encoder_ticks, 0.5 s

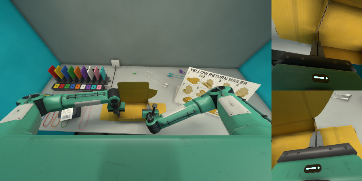R joints 58 29 -122 118 -13 -91 117, 454 -97 47, 83 2 -55, 2 -100 0, 2. L joints 51 38 -88 114 62 -84 77, 391 127 44, -15 -1 -99, 2 -100 0, 3. Torso joints 773. Base. Head 0 55. Camera 126 0 733, 57 0 -82, 0 -100 0
2711,2372,663,3387,1896,1011,3380,2,2631,2484,1051,3345,2752,1087,2929,3,773,0,0,2048,2049,2675

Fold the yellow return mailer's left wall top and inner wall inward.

2705,2368,656,3378,1872,1007,3387,0,2626,2485,1049,3345,2742,1092,2933,40,773,0,0,2048,2049,2675
